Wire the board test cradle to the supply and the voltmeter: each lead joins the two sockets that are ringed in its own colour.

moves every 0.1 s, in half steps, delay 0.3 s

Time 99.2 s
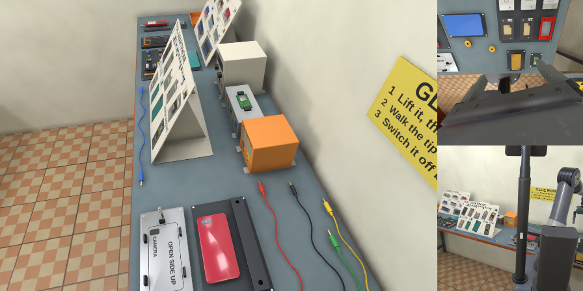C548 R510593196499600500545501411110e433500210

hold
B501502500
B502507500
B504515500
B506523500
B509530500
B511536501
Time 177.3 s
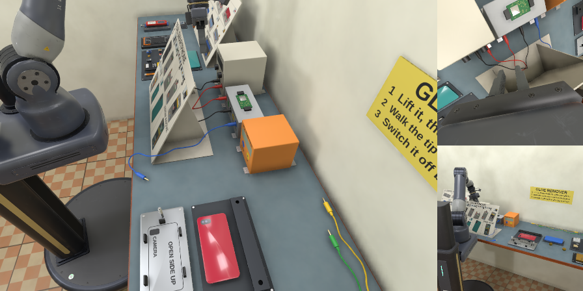C548 R490607444507594466503466406024e427514416

B483433501
B483434501
B484437501
B485440501
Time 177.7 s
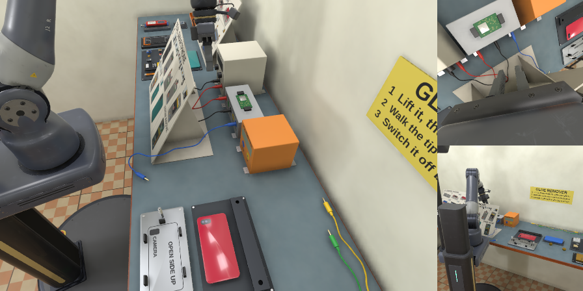C548 R497607416507594466503466406024e433514388

B486444501
B487449500
B489456500
B491464501
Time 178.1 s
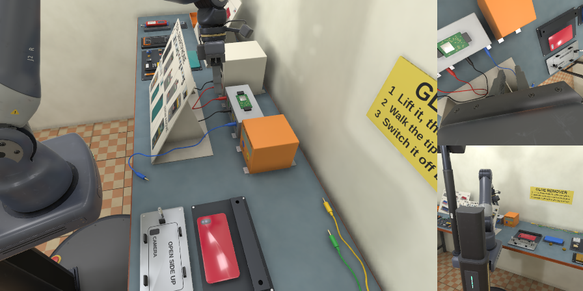C548 R503607388507594466503466406024e439514360

B494473501
B496482500
B498491500
hold
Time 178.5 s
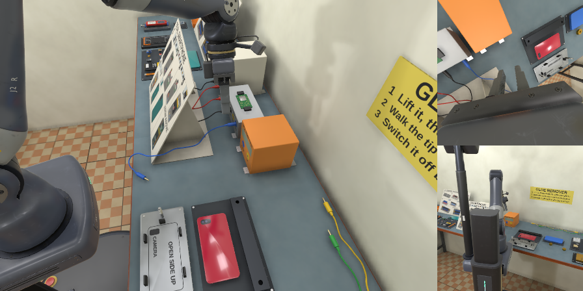C548 R507607369507594466503466406024e444514341

hold
hold
hold
R499498496
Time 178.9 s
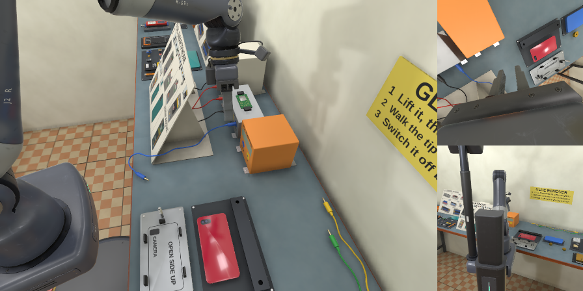C548 R509607364507594466503466406024e445514336

R494502485504506501500
R488506470508512503500
R476516451514516504500
R465526441518520504500
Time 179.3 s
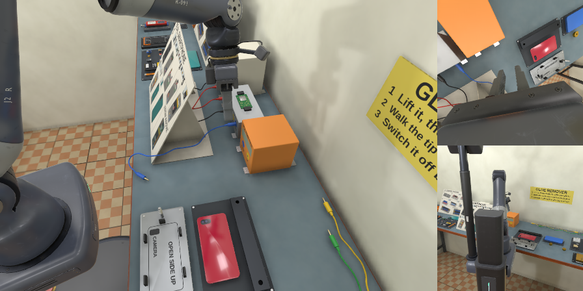C548 R508607364507594467503466406024e445514336

R447536445517522506500
R432544453517524506500
R420546467516522504500
R414546481514520504500
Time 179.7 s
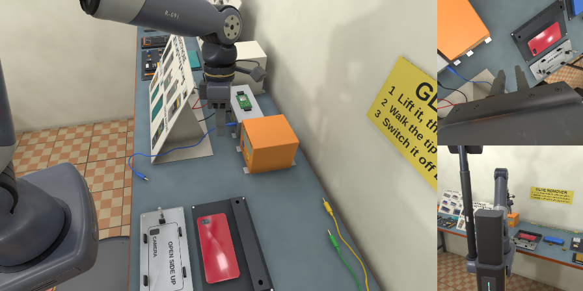C548 R502612354500597476491476403024e443510329

R412544493512518502500
R413544501510516499500
R410544506508516499500
R412542511506516499500
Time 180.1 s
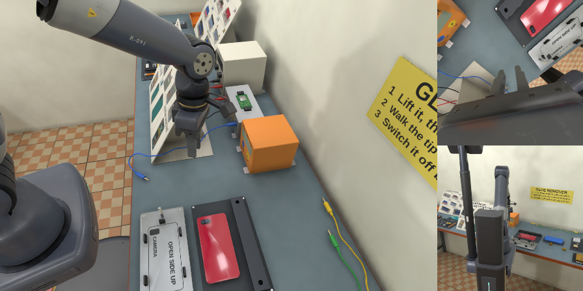C548 R485622348494599487476486404024e437506323

R411544515506516497500
R415542517506514497500
R419542518504514497500
R429538517505514495500
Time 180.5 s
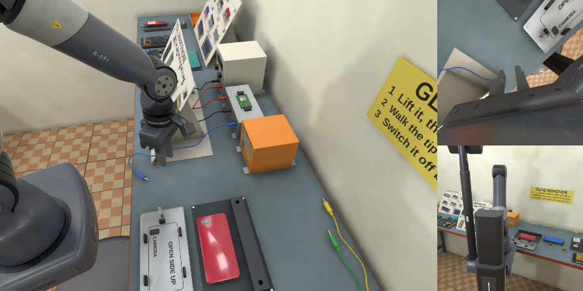C548 R466632349495600493464492407024e431504323

R442536515507512495500
R456534512506512497500
R475526507504510497500
R490518503504506499500
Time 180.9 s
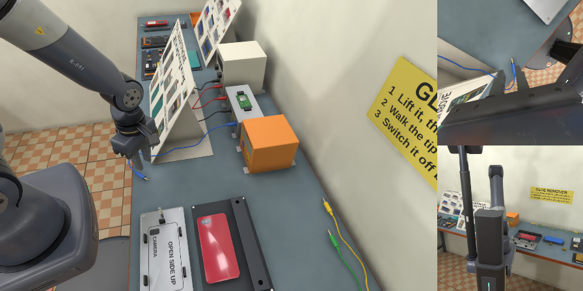C548 R449641353499600497454497411024e427504328

R496508499
R500502500502502500500
hold
R500498498500500500500
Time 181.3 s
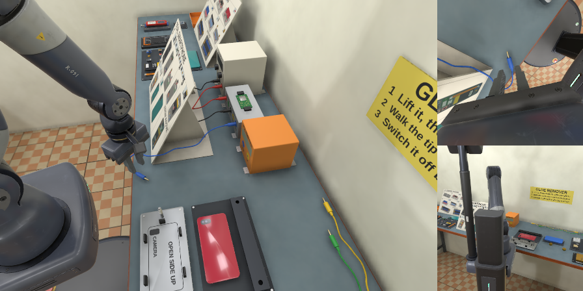C548 R445646355500600500449500414024e428506334

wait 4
R500500500
hold
R500500500
R500500500
hold
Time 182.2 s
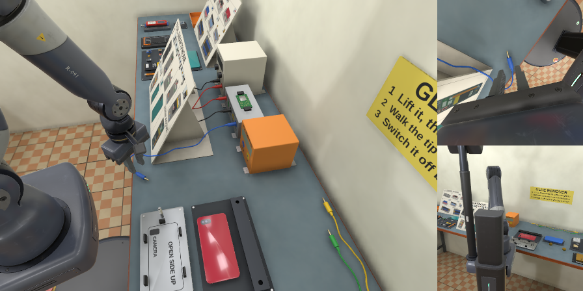C548 R444646355500600500448500414024e428506334

hold
R503510496500502500500
R505522493500504500500
R505530491500506500500
R505532493
R503530496500502500500
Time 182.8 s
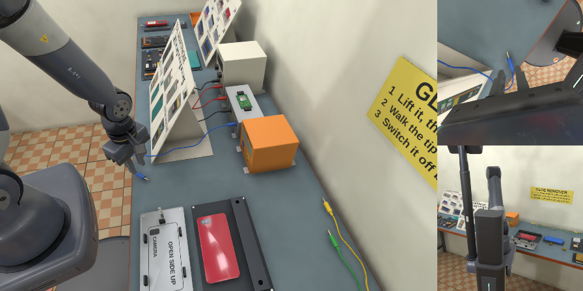C548 R445647355500600500448500415024e429507335

R500526498
R500520498
R500514498
hold
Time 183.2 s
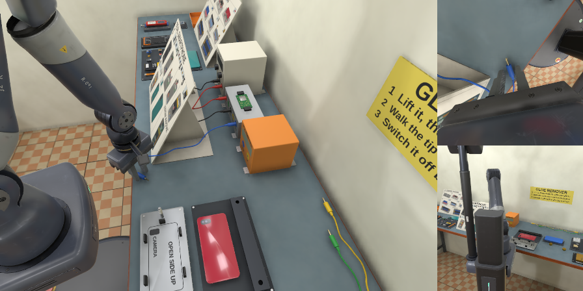C548 R446654354500600500445500416024e435512340

R500508500500500500500
hold
hold
R500508500500500498476
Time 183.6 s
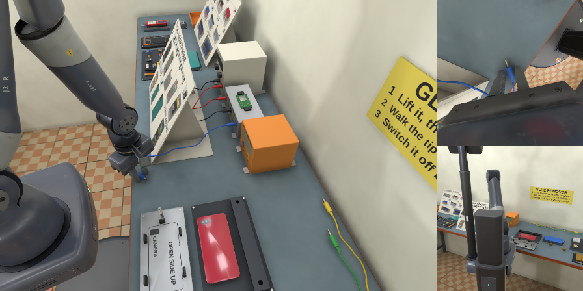C548 R446656354500600500445500416024e437513343

hold
hold
hold
hold
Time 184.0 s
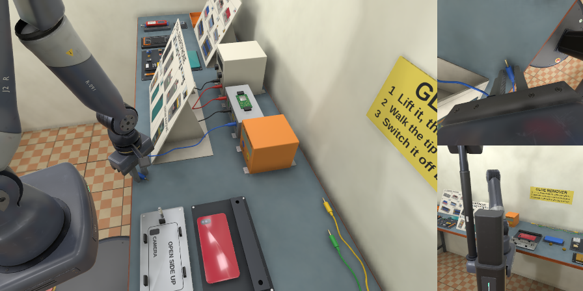C548 R445656353500600499445499416017e436513343

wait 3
R508492501502494500500
R518474500504486503500
R537458495505480505500
R556450489505478507500
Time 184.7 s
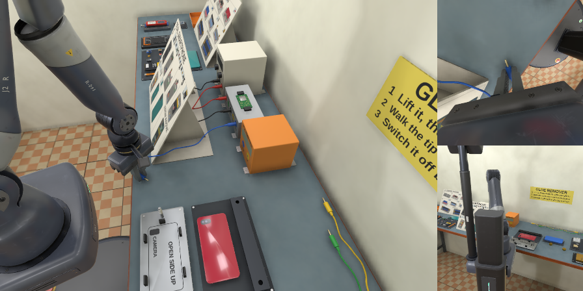C548 R445656353500600499445499416010e436513343

R573452485507478511500
R585456483506478513500
R591464484506480513500
R593470486506482513500
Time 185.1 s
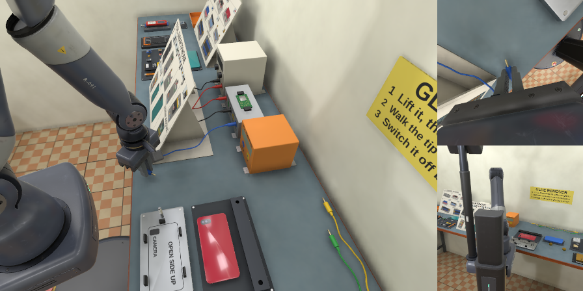C548 R453648353497600503457501410010e436509333

R594478490504482513500
R596484494505482511500
R597490501505482507500
R598494507503482504500
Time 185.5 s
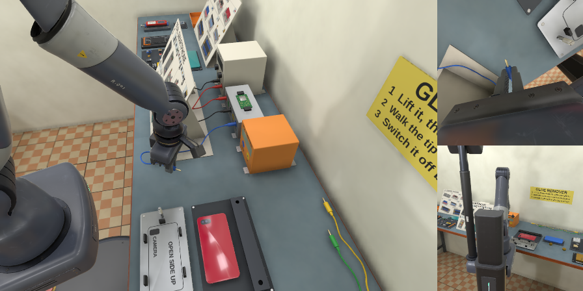C548 R472640350485599507471503404010e443509325

R594500518502480500500
R591508532501480494500
R576516550498478486500
R560522566497476479500
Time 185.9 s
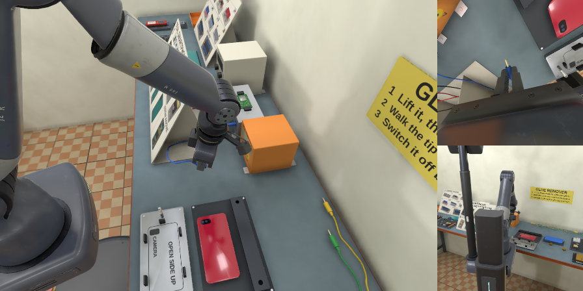C548 R493638350478597508484504401010e455516324

R533524571497476477500
R511522568497478477500
R498518558498482482500
R492514543500486486500
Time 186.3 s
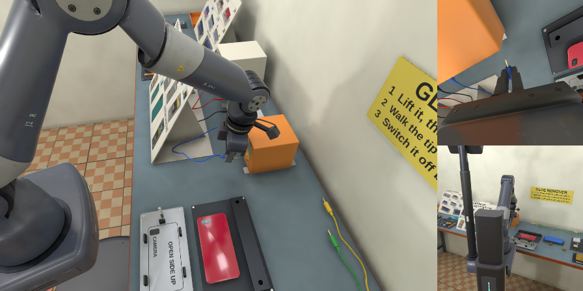C548 R510641361485599503501504400010e463525331

R495512524499488492500
R496508512499492496500
R497502504500496498500
R498498500
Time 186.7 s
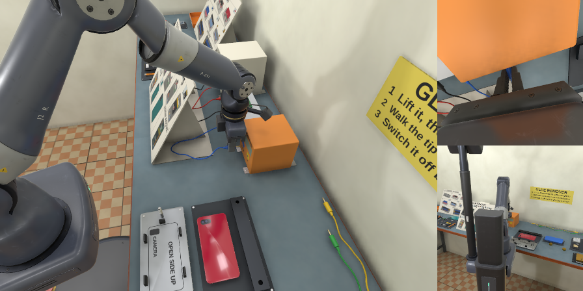C548 R511646373498600500515501401010e461528340

hold
hold
hold
hold
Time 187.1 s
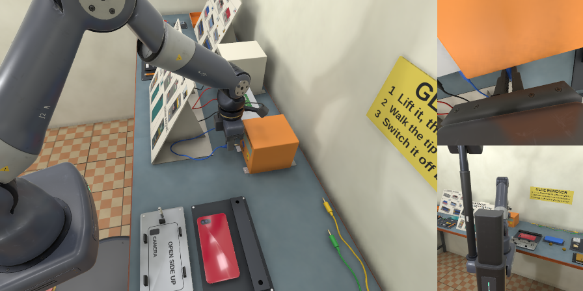C548 R511647375500600500519500402010e460529341

hold
R498498498
hold
R498498498
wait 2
R504496497
R512494498
R520496499
R524498501
R526498503
R530498504
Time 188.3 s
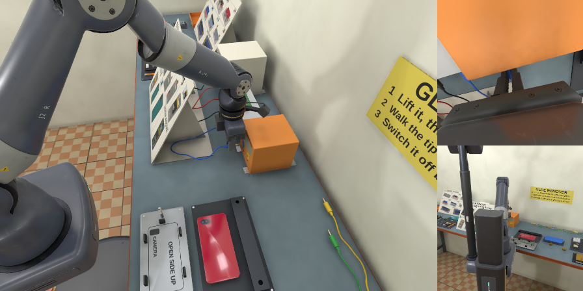C548 R512646375500600500519500402010e461529341

R530498502
R530498502
R524498501
hold
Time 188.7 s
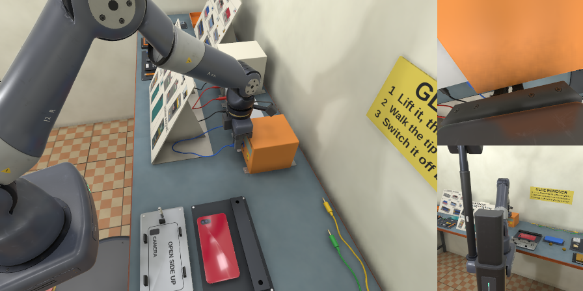C548 R517646376499600499519500402010e463532341

hold
R508498499
R498498498
R497498496
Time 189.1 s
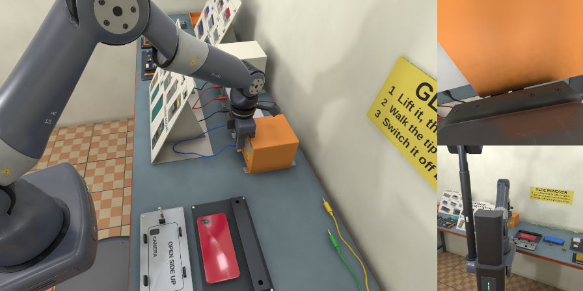C548 R518646376497600499520500402010e465533341

R497496496
hold
hold
R497496496500500500514
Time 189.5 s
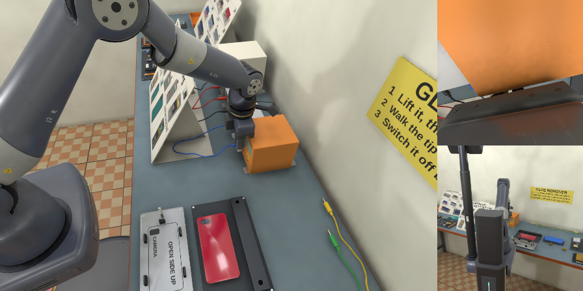C548 R518646376500600500520500402010e464532341

hold
hold
hold
hold
hold
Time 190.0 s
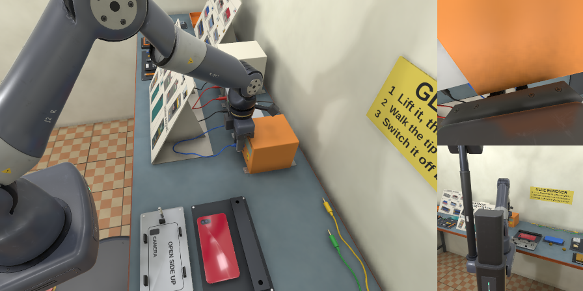C548 R517646376500600500520500402024e464532341

R497492496500492498540
R493484489500484498540
R489476476500476500540
R487472460500472500540
R491472444502468498537
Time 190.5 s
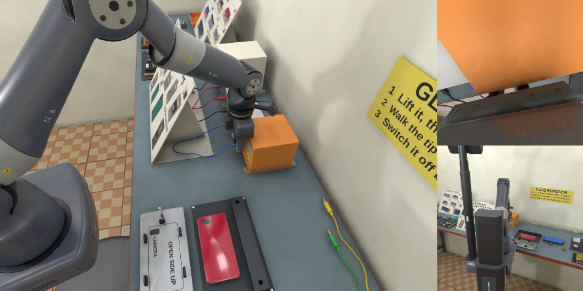C548 R517646375500600500522500402027e463531341

R499474431502464498500
R516478425500462500500
R530482427498462500500
R543488431498462498500
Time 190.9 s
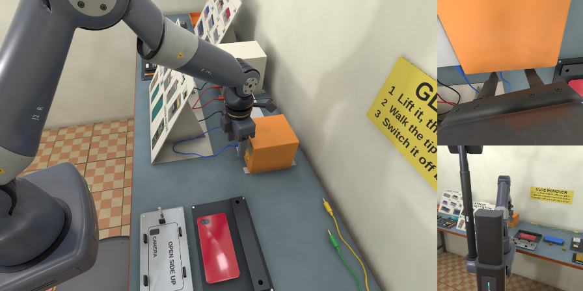C548 R515641368501600501541500409063e460525335

R550490438500462498500
R560494441500462500500
R564498446498462500500
R567504452498464500500
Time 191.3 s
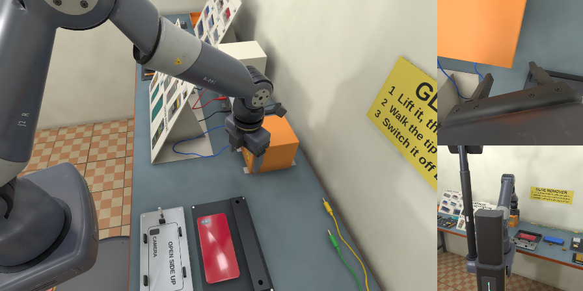C548 R521637353501600501565500424082e461522327

R566504456498464500500
R568508458498462500500
R567510462498462500500
R565512466498464500500
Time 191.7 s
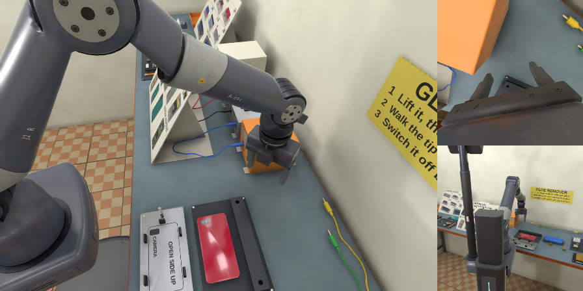C548 R535637341501600502584500445082e469528321

R563514468498464500500
R558516473500462500500
R552518474500462500500
R543516479500466498500
